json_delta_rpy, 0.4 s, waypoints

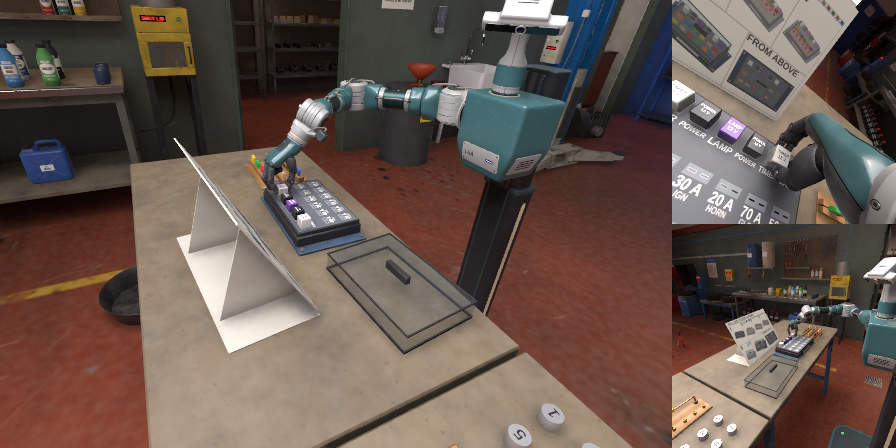R 627 -213 72, 1 2 -100, 100 0 1, 23, tips 15 26 124, 24 64 125, 6 64 125, -10 43 56, -22 42 50. Base. Camera 939 694 545, -41 -74 -53, -89 46 5

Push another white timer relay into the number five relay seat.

{"arm": {"position": {"x": -1.4, "y": 0.3, "z": -16.9}, "rotation": {"roll": 0.0, "pitch": 0.1, "yaw": 0.0}, "grip": 0.07, "thumb": {"thumb_x": 2.9, "thumb_y": 33.3, "thumb_z": -13.1}, "index": {"index_x": -1.9, "index_y": -17.1, "index_z": -6.0}, "middle": {"middle_x": -0.4, "middle_y": -17.1, "middle_z": -6.7}, "ring": {"ring_x": -0.2, "ring_y": -0.6, "ring_z": -0.1}, "little": {"little_x": 0.5, "little_y": -0.4, "little_z": 0.1}}, "base": {"forward": 0.1, "left": 0.0, "turn_left": 0.0}}
